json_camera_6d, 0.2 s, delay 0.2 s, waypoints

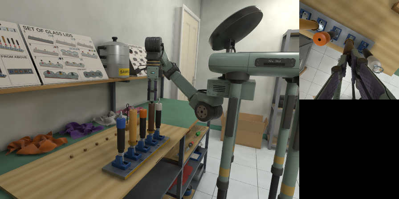R 11 -10 872, -3 98 19, 3 -19 98, 9. Base. Camera 427, 3 -98 -19
{"arm": {"position": [0.011, -0.010, 0.872], "rotation": [-0.999, -0.035, 0.028, 0.034, -0.190, 0.981], "gripper": 0.009}, "base": [0.000, 0.000, 0.000]}

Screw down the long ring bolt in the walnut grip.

{"arm": {"position": [0.011, -0.010, 0.872], "rotation": [-0.644, -0.167, 0.747, 0.764, -0.102, 0.637], "gripper": 0.009}, "base": [0.000, 0.000, 0.000]}
